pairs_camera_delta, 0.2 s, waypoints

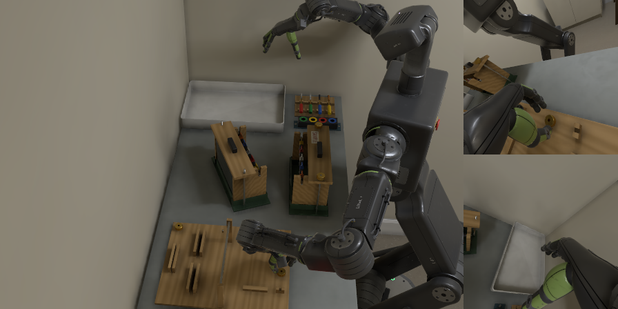R 170 -346 1972, 1 74 67, -92 -25 30, 96, tips 15 -12 123, 21 106 124, 4 106 125, -13 107 122, -28 104 102. L 143 313 1650, 1 74 67, -80 41 -44, 33, tips 15 -23 124, 24 -70 125, 7 -71 125, -10 -40 66, -21 -39 60. Base. Camera 1390, -1 -74 -67

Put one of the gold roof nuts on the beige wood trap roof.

R: position x=+0 y=+0 z=+0 rotation rx=+0.0 ry=+0.0 rz=+0.0 | L: position x=+0 y=+0 z=+0 rotation rx=-0.1 ry=+0.0 rz=+0.0 grip=+1 thumb thumb_x=+0 thumb_y=+0 thumb_z=+0 index index_x=+0 index_y=+0 index_z=+0 middle middle_x=+0 middle_y=+0 middle_z=+0 ring ring_x=+0 ring_y=+0 ring_z=-1 little little_x=+0 little_y=+0 little_z=+0 | base forward=+0 left=+0 turn_left=+0.0
